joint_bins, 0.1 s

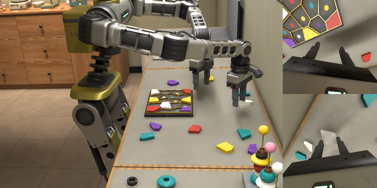R joints 80 11 -95 55 -95 78 75, 558 -77 56, 1 0 -100, -51 -86 0, 42. L joints 81 22 -98 99 -100 80 47, 407 43 70, -1 -1 -100, 52 86 -1, 65. Torso joints 446. Base. Camera 504 -1385 661, -22 89 -40, 97 22 -7

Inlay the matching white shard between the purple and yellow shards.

130 138 126 153 127 129 102 79 130 133 127 119 131 127 101 150 128 128 128 128
